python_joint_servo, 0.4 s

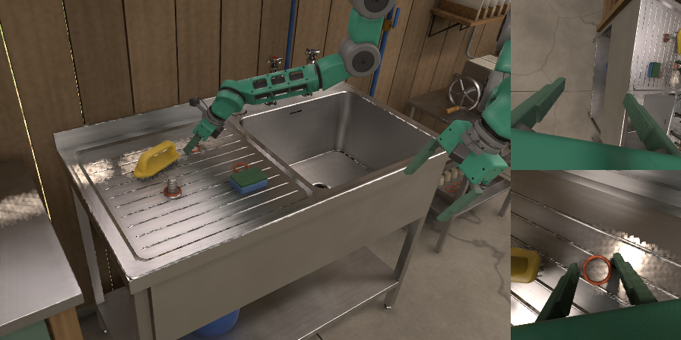R joints 71 -36 23 88 150 51 16, 80 -612 10, -1 -55 -83, -100 3 0, 58. L joints -12 9 21 86 148 145 -84, 478 37 283, -2 -41 -91, -75 -60 29, 104. Torso joints 558. Base. Camera 1244 -138 800, -80 -18 -57, -26 96 6
right.servo_j([1.239, -0.631, 0.399, 1.531, 2.625, 0.889, 0.275])
right.gripper.move(0.058)
left.servo_j([-0.203, 0.164, 0.373, 1.506, 2.589, 2.523, -1.462])
left.gripper.move(0.104)
torso.move(0.558)
base.move(0.000, 0.000, 0.000)

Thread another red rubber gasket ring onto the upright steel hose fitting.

right.servo_j([1.243, -0.627, 0.396, 1.525, 2.632, 0.881, 0.272])
right.gripper.move(0.038)
left.servo_j([-0.203, 0.165, 0.373, 1.506, 2.589, 2.524, -1.463])
